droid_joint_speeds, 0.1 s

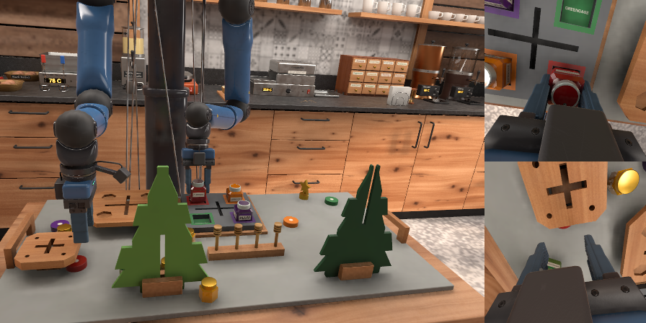R joints -2 28 73 0 -101 92, 601 -195 108, 0 0 -100, -100 0 0, 58. L joints -34 -18 121 -8 -92 33, 337 81 76, 25 0 -97, 0 -100 0, 45. Torso joints 725. Base. Camera 1350 -46 541, -91 23 -34, 22 97 8

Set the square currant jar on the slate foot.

[0.00, 0.00, 0.00, 0.00, 0.00, 0.00, 0.39, 0.00, -0.02, -0.15, 0.00, 0.16, 0.02, 0.62, 0.000, 0.000, 0.000, 0.00]
